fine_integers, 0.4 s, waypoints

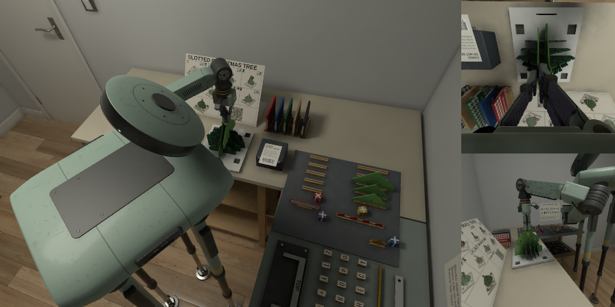R 514 243 196, -1 0 -100, -50 87 0, 2. Base. Camera -27 -524 1097, 36 52 -77, 75 -65 -9
51423,24322,19610,8091,-30292,18,242,0,0,0

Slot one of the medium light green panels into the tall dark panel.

51467,24204,16256,8090,-30306,17,2,-17,15,5
